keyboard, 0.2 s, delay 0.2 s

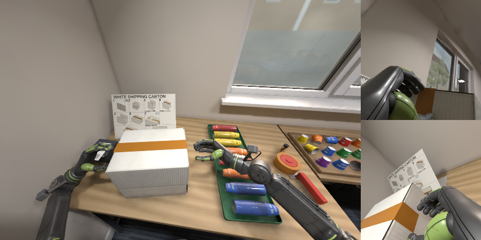R 72 414 317, -98 21 -1, -1 2 100, 45, tips 15 17 125, 21 77 125, 4 77 125, -13 78 122, -27 80 110. L -294 420 292, 100 -2 7, 6 79 -61, 45, tips 15 -17 124, 21 -77 125, 4 -77 125, -13 -78 122, -27 -80 109. Base. Head -5 38. Camera 618, 0 61 79, 100 0 0

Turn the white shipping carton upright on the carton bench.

R> a5 f3 w1 L> d1 f2 s1
